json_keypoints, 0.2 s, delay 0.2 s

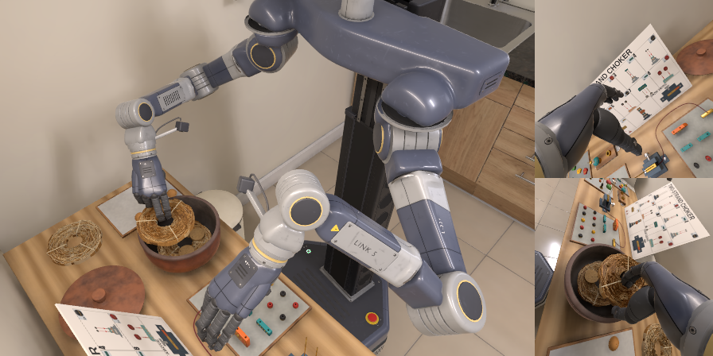R 454 -166 916, 0 0 -100, 34 94 0, 45, tips 15 16 124, 23 77 125, 7 76 125, -10 43 56, -22 42 50. L 492 251 1076, 0 0 -100, -100 0 0, 96, tips 15 12 123, 21 -106 124, 4 -106 125, -13 -107 122, -28 -104 102. Base. Camera 635 554 1713, -40 -58 -71, -81 58 -1
{"right": {"points": [453.8, -166.0, 1036.1, 443.3, -197.1, 916.1, 465.2, -135.7, 916.0], "thumb": [15.3, 16.4, 124.4], "index": [22.9, 77.2, 125.5], "middle": [6.5, 75.7, 125.4], "ring": [-9.8, 43.0, 55.6], "little": [-21.9, 42.0, 50.4]}, "left": {"points": [492.5, 251.1, 1195.5, 434.2, 250.9, 1075.7, 550.2, 251.0, 1075.4], "thumb": [15.1, 12.0, 123.1], "index": [21.1, -105.7, 124.2], "middle": [4.0, -106.2, 125.3], "ring": [-12.5, -106.9, 121.5], "little": [-28.1, -104.4, 102.2]}, "base": [0.0, 0.0, 0.000]}

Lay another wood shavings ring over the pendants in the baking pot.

{"right": {"points": [427.0, -146.5, 1032.5, 422.1, -171.0, 912.5, 432.6, -122.0, 912.6], "thumb": [16.2, 27.4, 122.4], "index": [22.7, 71.7, 124.3], "middle": [6.5, 69.3, 123.3], "ring": [-9.9, 43.3, 55.5], "little": [-21.6, 42.0, 50.3]}, "left": {"points": [492.3, 251.2, 1195.2, 434.1, 251.1, 1075.3, 550.1, 251.1, 1075.1]}}
